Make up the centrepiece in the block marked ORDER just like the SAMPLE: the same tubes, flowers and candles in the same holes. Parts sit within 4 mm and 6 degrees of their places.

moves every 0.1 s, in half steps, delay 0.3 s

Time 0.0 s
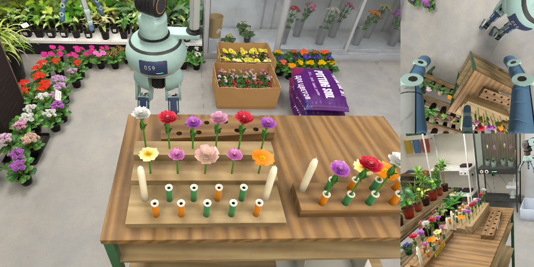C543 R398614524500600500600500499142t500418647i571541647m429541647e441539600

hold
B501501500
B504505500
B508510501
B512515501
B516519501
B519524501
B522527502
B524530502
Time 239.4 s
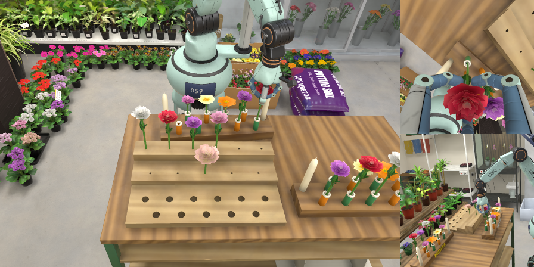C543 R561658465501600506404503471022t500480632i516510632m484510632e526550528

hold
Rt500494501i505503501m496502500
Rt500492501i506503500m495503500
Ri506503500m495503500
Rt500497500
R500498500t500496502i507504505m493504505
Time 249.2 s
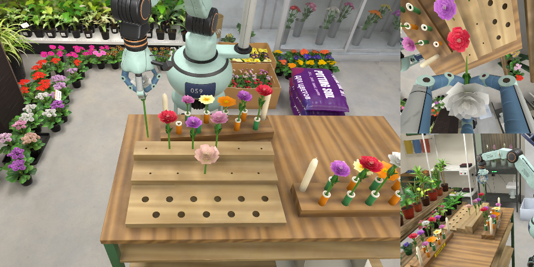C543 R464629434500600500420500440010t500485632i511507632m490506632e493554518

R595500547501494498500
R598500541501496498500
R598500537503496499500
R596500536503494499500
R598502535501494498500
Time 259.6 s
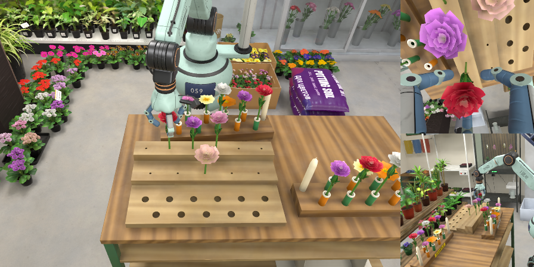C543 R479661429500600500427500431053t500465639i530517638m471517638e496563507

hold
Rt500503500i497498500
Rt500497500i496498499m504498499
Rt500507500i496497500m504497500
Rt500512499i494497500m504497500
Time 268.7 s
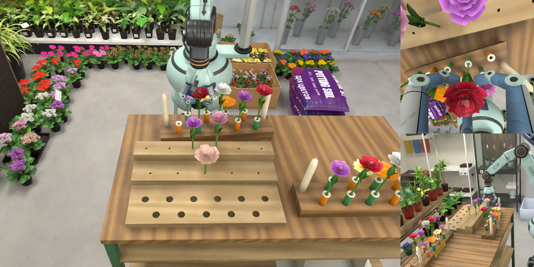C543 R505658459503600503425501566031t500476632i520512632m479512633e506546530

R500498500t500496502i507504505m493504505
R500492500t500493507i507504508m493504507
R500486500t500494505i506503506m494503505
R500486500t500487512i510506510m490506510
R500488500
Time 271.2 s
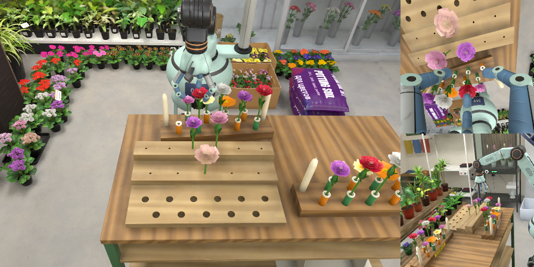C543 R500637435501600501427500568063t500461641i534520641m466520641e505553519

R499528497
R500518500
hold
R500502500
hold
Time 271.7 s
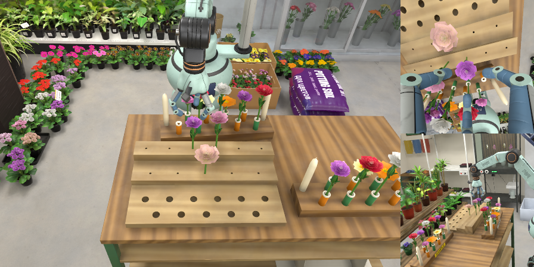C543 R499646430500600500427500568063t500461641i534520641m466520641e505557513

hold
R500510500
R500522500
R499540502
R500554500
R500558500
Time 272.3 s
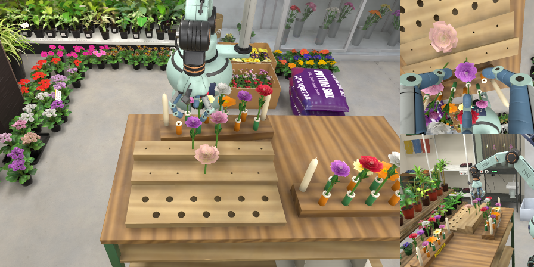C543 R499649430500600500427500568063t500461641i534520641m466520641e505557513

R500552500t500502498i497498496m503498496
R500544500t500503498i498499499m502499499
R500534500t500504499i496498499m504498499
R500520500t500502497i496498494m504498494
R500510500t500503495i497498494m503498494
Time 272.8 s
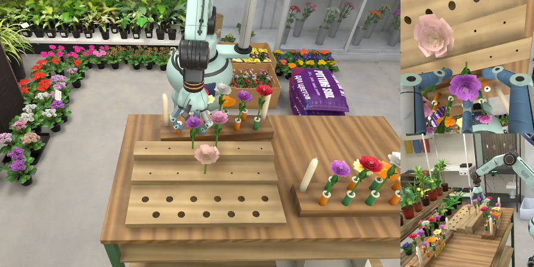C543 R499663430500600500427500568058t500462640i532518639m468518639e504561508

R500506500i498499494m502499494
Rt500502496i500500498m500500498
Rt500501501i498499500m501499500
Ri496498499m504498499
Rt500506499i491495499m509495499
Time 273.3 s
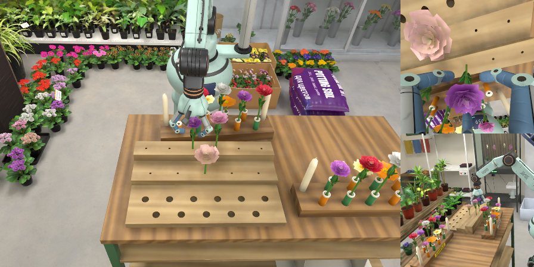C543 R499666430500600500427500568050t500466634i528516633m472516633e504562507

Rt500511497i491495499m509495499
Rt500511497i496497500m505497500
Rt500502499i496498500m504498500
Rt500500498i495497498m505497498
Rt500502500i498499500m501499500
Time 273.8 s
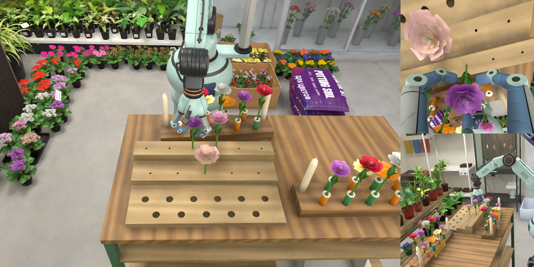C543 R499666430500600500427500568031t500476633i520512632m480512633e504562507

Rt500502499i498499499m502499499
Rt500504501i497498501m503498501
Rt500511501
Ri497498501m504498501
Rt500505500i496498500m504498500
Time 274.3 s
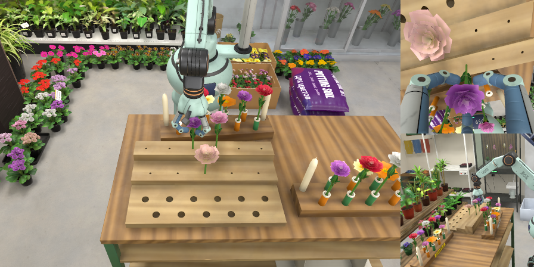C543 R499666430500600500427500568024t500478632i516510632m483510632e504562507

Ri498499500m502499500
Rt500501498i497499498m503498498
Rt500503498i497498498m503498498
Rm503498498
hold
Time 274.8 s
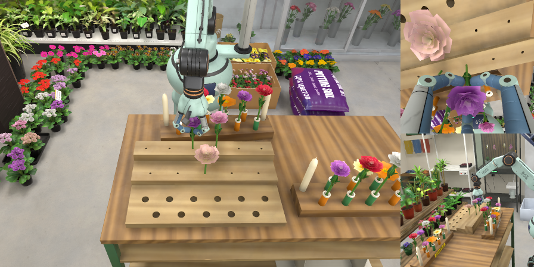C543 R499666430500600500427500568012t500486633i512507633m488507633e504562507

hold
R500480500i498499499m502499499
R500462500
R499452502
R499448502t500501500
R500446500
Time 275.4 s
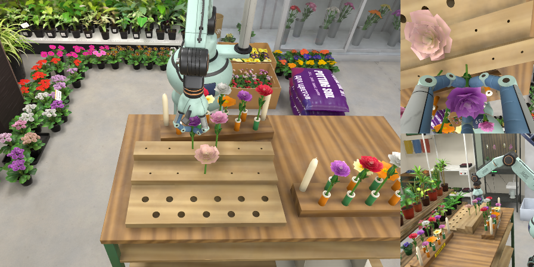C543 R499663430500600500427500568008t500488631i510506631m490506631e505560509

R500446500
R500442500
R498436504
R494444513
R487458527
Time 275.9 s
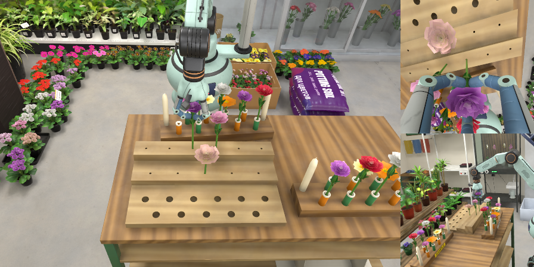C543 R499649430500600500427500568007t500489632i510506631m490506632e505557513

R477472549500498500500
R468486569500496500500
R462494582
R460498585502498501500
R465502574502496501500
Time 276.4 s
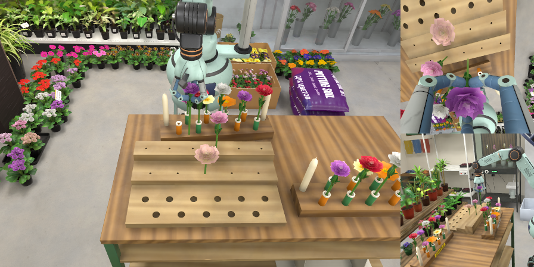C543 R495637438500600499426500568007t500489632i510506631m490506631e504549525

R473508558
R483512536
R492514518
R497512505
R499506502
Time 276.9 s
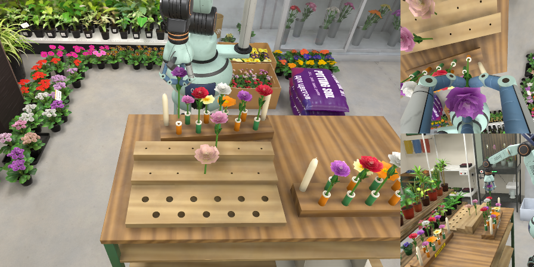C543 R486637457500600499425500566007t500489632i510506631m490506631e503543538

hold
hold
hold
R501510498499500497500
R503520499498500495500
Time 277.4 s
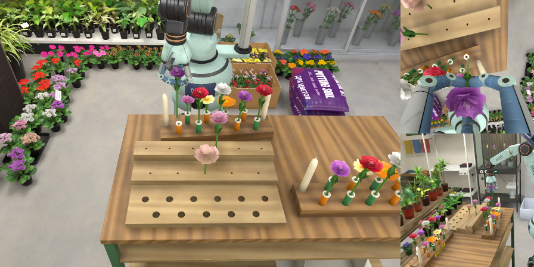C543 R485639459500600500425500566007t500489632i510506631m490506631e503543538

R502522501
R500518500
R500514500
R500512500
R500512500
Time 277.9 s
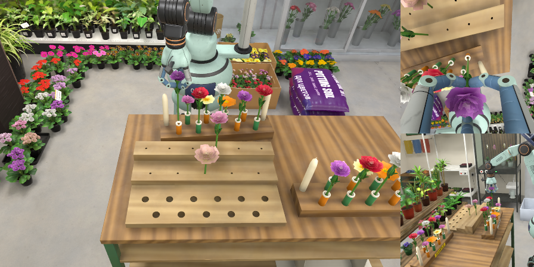C543 R486644459502600499425502566007t500489632i510506631m490506631e502544537

R500514500
R500518500
R500522500
R501530498
R502536496503498499500
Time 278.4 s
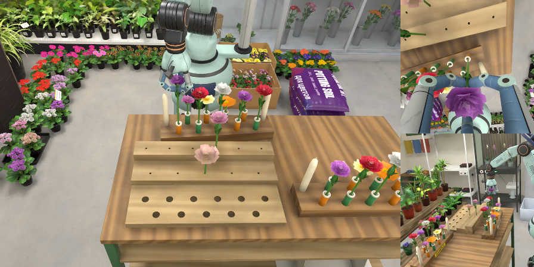C543 R486647459502600499425502566007t500489632i510506631m490506631e502544535

R501542494
R501544494504500500500
R500540496506502501500
R500532496
R501522498502500501500
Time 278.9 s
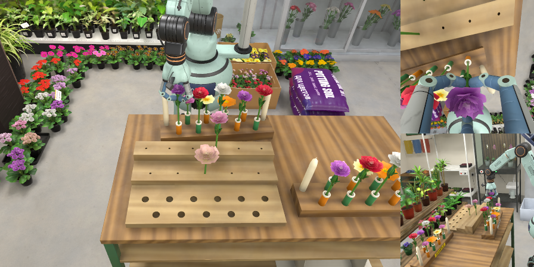C543 R486658458502600502424501565007t500489632i510506631m490506631e501547529

R500512500
R500506500
R500504500
hold
hold
